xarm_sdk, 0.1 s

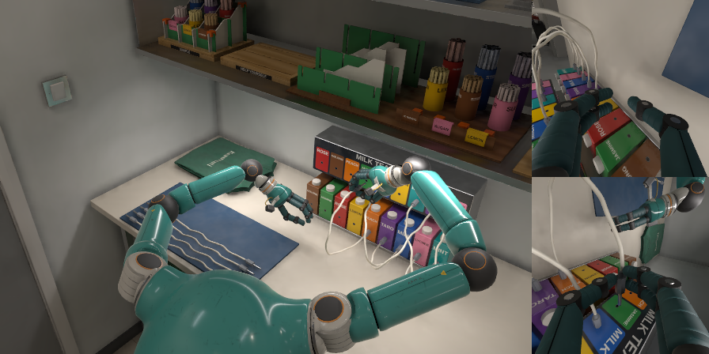R 577 -209 245, 39 64 -66, 23 63 74, 8, tips 0 -13 144, 12 11 146, -12 13 147. L 576 -54 96, -3 -77 -63, 16 62 -77, 20, tips 0 19 145, 12 -18 147, -12 -18 146. Base. Camera -614 -308 1060, 79 26 -55, 31 -95 0
right.set_servo_cartesian([577.3, -209.5, 244.9, 131.8, 5.6, 153.6])
right.set_gripper_position(55)
right.move_thumb(0.0, -13.1, 144.3)
right.move_index(11.5, 11.2, 145.6)
right.move_middle(-11.5, 13.2, 146.7)
left.set_servo_cartesian([575.7, -53.9, 96.1, -129.4, 6.0, 172.6])
left.set_gripper_position(135)
left.move_thumb(0.0, 18.9, 145.4)
left.move_index(11.5, -18.3, 146.8)
left.move_middle(-11.5, -18.2, 146.5)
base.move(0.0, 0.0, 0.0)

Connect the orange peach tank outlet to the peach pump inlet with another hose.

right.set_servo_cartesian([577.4, -209.2, 245.0, 131.7, 5.6, 153.5])
right.set_gripper_position(0)
right.move_thumb(0.0, -2.9, 140.2)
right.move_index(11.5, 4.3, 142.6)
right.move_middle(-11.5, 2.4, 142.5)
left.set_servo_cartesian([575.8, -53.8, 95.9, -129.5, 6.0, 172.6])
left.set_gripper_position(136)
left.move_thumb(0.0, 18.8, 145.5)
left.move_index(11.5, -18.5, 146.3)
left.move_middle(-11.5, -18.6, 147.0)
base.move(-5.1, -0.9, 4.6)
